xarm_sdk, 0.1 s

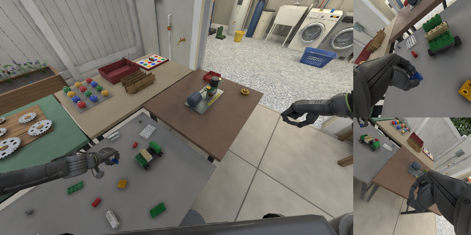R 372 -418 1091, 0 0 -100, 82 57 0, 0, tips 14 33 90, 17 42 91, 6 37 57, -8 35 50, -18 34 46. L 400 284 823, 1 0 -100, -92 40 -1, 11, tips 13 -27 104, 20 -50 105, 6 -50 105, -8 -34 48, -18 -34 44. Base. Head -4 49. Camera 130 -6 1435, 66 -5 -75, -7 -100 0
right.set_servo_cartesian([371.7, -418.4, 1091.2, -180.0, -0.2, 124.8])
right.set_gripper_position(0)
right.move_thumb(14.0, 33.4, 90.1)
right.move_index(17.2, 42.4, 91.3)
right.move_middle(5.6, 36.9, 57.2)
right.move_ring(-8.4, 34.7, 50.3)
right.move_little(-18.3, 34.0, 45.9)
left.set_servo_cartesian([400.1, 283.5, 822.8, -179.7, 0.1, -113.8])
left.set_gripper_position(116)
left.move_thumb(12.9, -26.7, 104.1)
left.move_index(20.0, -50.2, 105.1)
left.move_middle(5.9, -50.3, 104.7)
left.move_ring(-7.9, -33.7, 48.4)
left.move_little(-18.0, -34.3, 43.8)
base.move(0.0, 0.0, 0.0)
head.move(-4.3, 48.8)

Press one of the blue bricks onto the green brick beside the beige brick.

right.set_servo_cartesian([372.0, -418.3, 1091.2, -179.9, -0.2, 124.8])
right.set_gripper_position(3)
right.move_thumb(14.4, 34.7, 89.6)
right.move_index(17.2, 40.9, 90.5)
right.move_middle(5.6, 36.9, 57.3)
right.move_ring(-8.5, 34.8, 49.4)
right.move_little(-17.6, 34.1, 45.4)
left.set_servo_cartesian([379.9, 276.9, 846.3, -179.7, 0.0, -123.6])
left.set_gripper_position(0)
left.move_thumb(14.6, -40.2, 99.6)
left.move_index(18.8, -43.4, 102.9)
left.move_middle(5.3, -43.5, 101.8)
left.move_ring(-7.9, -34.7, 47.7)
left.move_little(-17.7, -34.3, 43.7)
base.move(-0.1, 0.2, 0.0)
